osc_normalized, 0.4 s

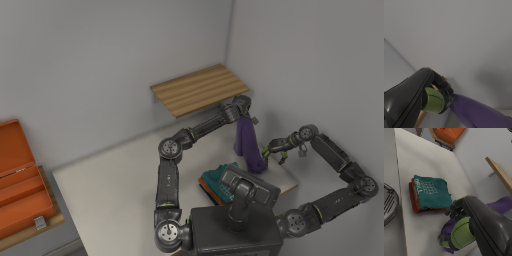R 412 -290 223, 0 -1 -100, 34 94 -1, 46, tips 14 17 125, 21 77 125, 4 77 125, -13 78 122, -28 80 109. L 626 -193 349, 41 -29 -86, -71 49 -50, 0, tips 16 -45 121, 21 -58 125, 5 -58 124, -13 -54 122, -28 -56 109. Base. Camera -563 269 1429, 71 -13 -70, -13 -99 5

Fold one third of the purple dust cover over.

[0.000, 0.000, 0.000, 0.000, 0.000, 0.000, 0.05, 0.000, 0.000, 0.000, 0.000, 0.000, 0.000, 0.000, 0.000, 0.000, 0.000, 0.000, 0.000, 0.000, 0.000, 0.000, 0.000, -0.005, 0.303, -0.065, -0.121, 0.010, 1.00, 0.000, 0.000, 0.000, 0.000, 0.000, 0.000, 0.000, 0.000, 0.000, 0.000, 0.000, 0.000, 0.000, 0.000, 0.000, 0.000, 0.000, 0.000]
